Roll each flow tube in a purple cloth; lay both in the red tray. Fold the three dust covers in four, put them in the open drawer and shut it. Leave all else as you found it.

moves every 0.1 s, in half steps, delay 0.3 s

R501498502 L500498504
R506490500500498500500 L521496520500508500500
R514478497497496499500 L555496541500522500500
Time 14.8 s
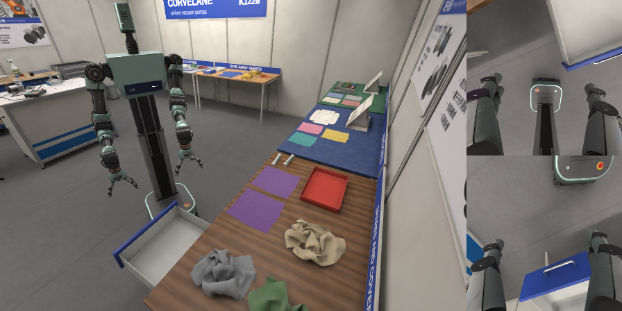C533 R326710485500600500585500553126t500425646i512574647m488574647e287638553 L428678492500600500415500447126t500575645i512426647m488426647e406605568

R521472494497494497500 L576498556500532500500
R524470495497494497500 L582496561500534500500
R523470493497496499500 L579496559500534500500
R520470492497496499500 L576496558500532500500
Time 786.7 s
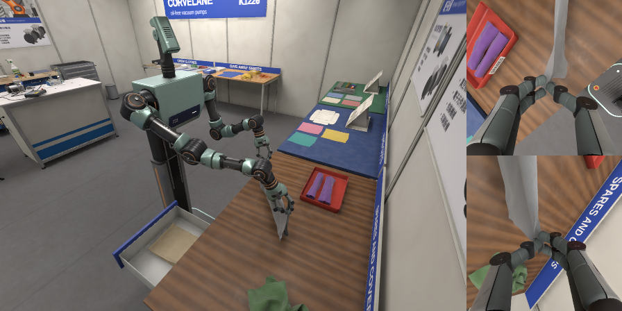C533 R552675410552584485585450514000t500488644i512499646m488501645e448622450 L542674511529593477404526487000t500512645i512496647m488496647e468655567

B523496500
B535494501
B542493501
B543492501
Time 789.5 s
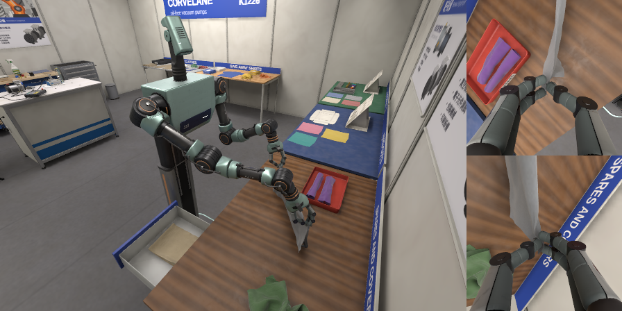C533 R570675394552584485585450514000t500488644i512499646m488501645e466622434 L559674495529593477405527486000t500512645i512496647m488496647e484655551

hold
hold
hold
hold
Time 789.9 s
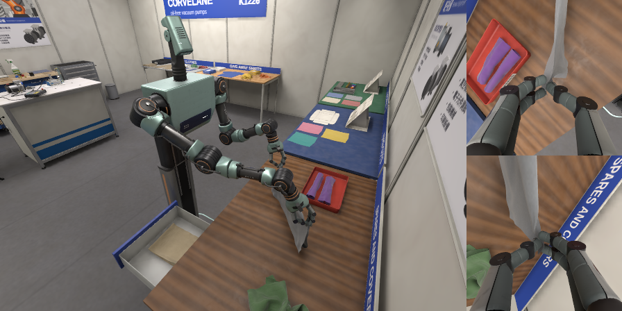C533 R570675394552584485585450514000t500488644i512499646m488501645e466622434 L559674495529593477405527486000t500512645i512496647m488496647e484655551

hold
hold
hold
hold
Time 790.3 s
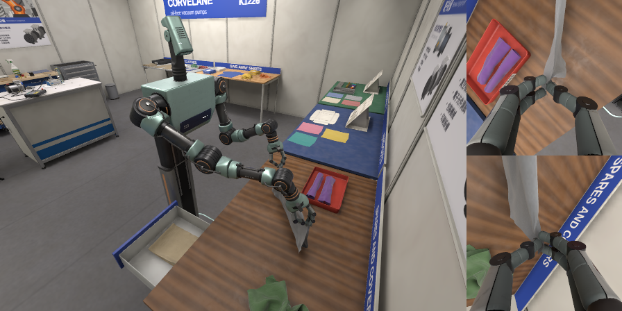C533 R570675394552584485585450514000t500488644i512499646m488501645e466622434 L559674495529593477405527486000t500512645i512496647m488496647e484655551

hold
hold
hold
R490506497 L491508499501500504500
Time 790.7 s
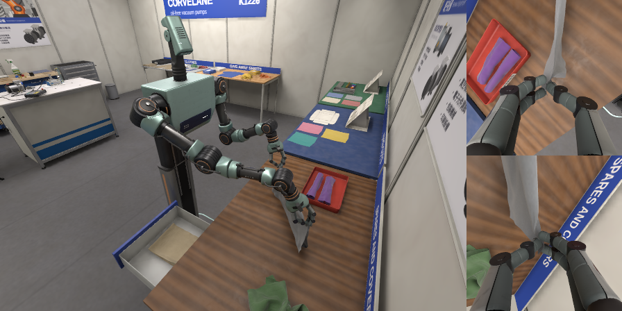C533 R570675394552584485585450514000t500488644i512499646m488501645e466622434 L559674495529593477405527486000t500512645i512496647m488496647e484655551

R483516496501500502500 L486518497501500508500
R480522497 L483522496502502510500
R480520497501500502500 L481522496504502509500
R481520496501500502500 L481520496504500509500
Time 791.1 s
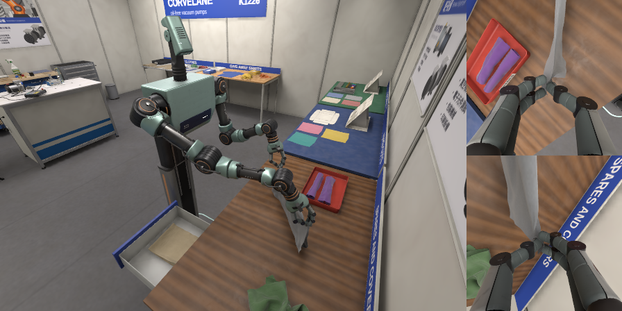C533 R569675394552584485585450514000t500488644i512499646m488501645e465622434 L559675495528593477404526486000t500512645i512496647m488496646e484655550

R479522495501500502500 L481522496502500510500
R475524497501500504500 L479524495501502508500
R471524498501500504500 L473526498501502508500
R471524498501500504500 L470526499498500507500
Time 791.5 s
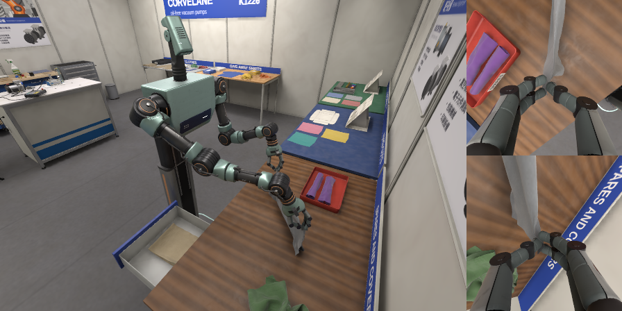C533 R566681393550585486586451514000t500488644i512499646m488501645e463625434 L555681494521595479403519488000t500512645i512496647m488496646e483655549

R469526497501500504500 L470526499498500507500
R469526497501500504500 L471526498498500507500
R471526496502500506500 L471526496498502507500
R471526498 L471526496500502506500
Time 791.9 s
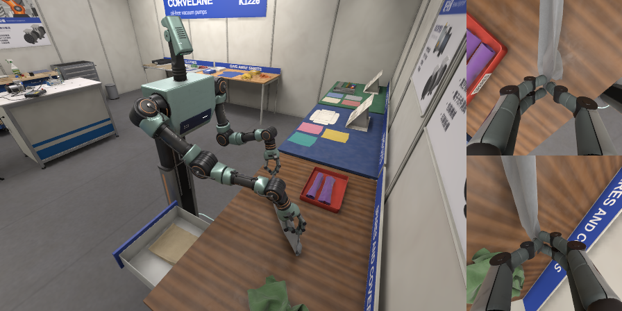C533 R560687392548587487588454513000t500488644i512499646m488501645e460629434 L550687493515597479401512488000t500512645i512496647m488496646e479656548

R471526498501500504500 L471528498500500506500
R470526499501500504500 L471528498498500507500
R469524497503498503500 L471526498498502507500
R470526499504498505500 L471524498498502507500
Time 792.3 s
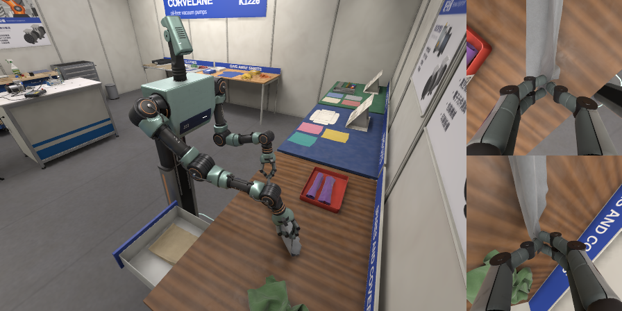C533 R554693391545588488589456513000t500488644i512499646m488501645e457632434 L544693492509597478401507489000t500512645i512496647m488496646e474656548

R473522498 L473522498498500507500
R473520498501500504500 L476520499498500507500
R473520498503500503500 L474520499498500507500
R475518497503500503500 L474520499497502508500
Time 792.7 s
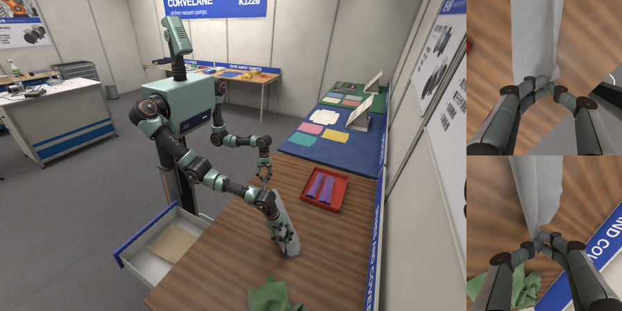C533 R548699391542590490590459513000t500488644i512499646m488501645e453635433 L538699492504597477401501490000t500512645i512496647m488496646e470657548

R474518499501500504500 L475520497497502508500
R474520499501500504500 L476520499498500507500
R473520498503500503500 L474520499498500505500
R473520498 L474520499498500505500
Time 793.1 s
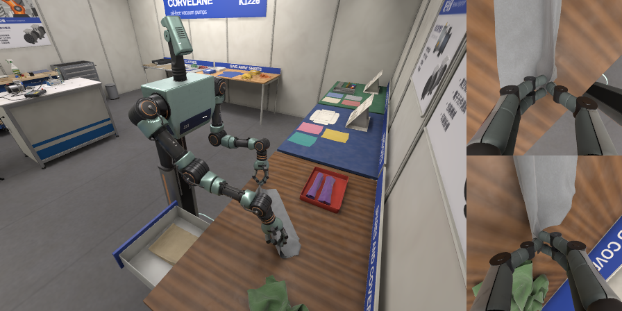C533 R543704390540591492591461512000t500488644i512499646m488501645e450638433 L532704491498597476401496490000t500512645i512496647m488496646e467657549

R471520498503500503500 L473520498497502508500
R471518498 L471520498497502508500
R469518497501498504500 L470520499497500508500
R465520499503498503500 L467520498495500510500
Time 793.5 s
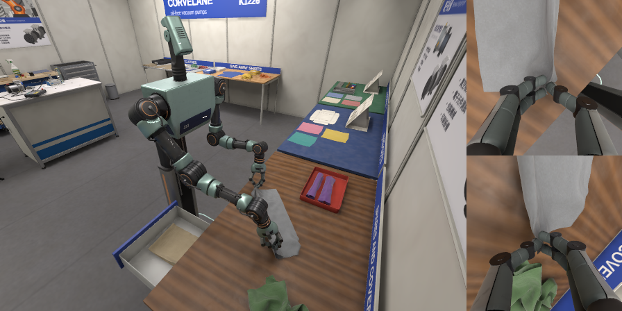C533 R537709390538592493592463511000t500488644i512499646m488501645e447640432 L527709491493596474401491491000t500511645i512496647m488497646e464657549

R464518497503500503500 L467520498495502508500
R466518496503500503500 L467518498497502508500
R467518498 L467520498497500508500t500477487
R469516497503500503500 L470516499495500508500
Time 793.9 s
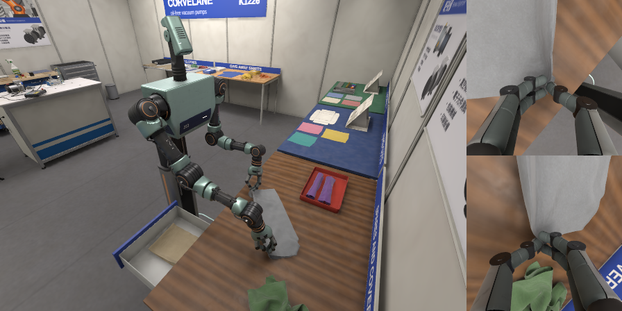C533 R530714389536593496593465511000t500488644i512499646m488501645e443642432 L520714490486595472402484492000t500510644i512497647m488497646e462656550

R471514498504500505500 L471514498494500507500
R473510498504498505500 L474512499495500504500
R473510498 L474510499495502504500
R482506498501500502500 L483506500
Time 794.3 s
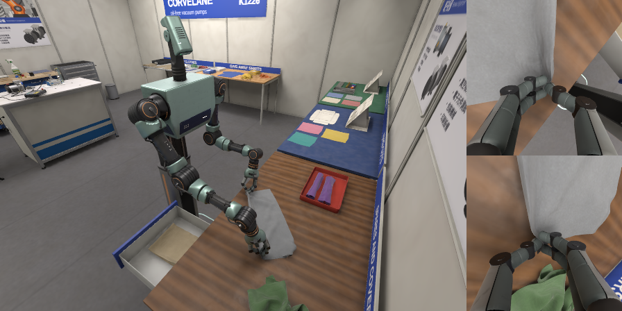C533 R523718388534594498594467510000t500488644i512499646m488501645e438645431 L513718489480593469403477493000t500509644i512497647m488498646e459656551

hold
hold
hold
hold
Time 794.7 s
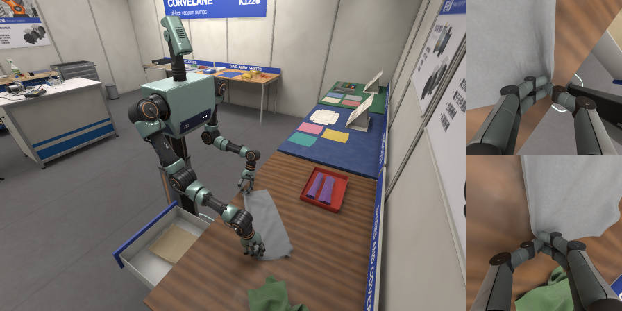C533 R518721388531595500594469510000t500488644i512499646m488501645e436646430 L509721489478591466403474495000t500509644i512497647m488498646e456656552

hold
R501498504
R503498503
hold
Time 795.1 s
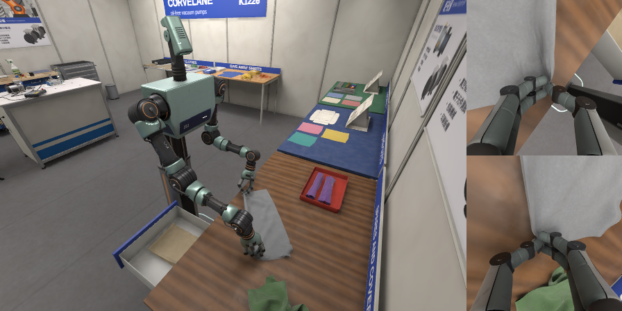C533 R519721387531595500595469510000t500488644i512499646m488501645e436646430 L509721489478591466404474495000t500509644i512497647m488498646e456656552

hold
hold
Rt500522488i500482490m500484491 Lt500478487m500517490
Rt500516493i500491494m500492495 Lt500485492i500512493m500510494
Rt500502498i500508499m500507499 Lt500500499i500496498m500494499
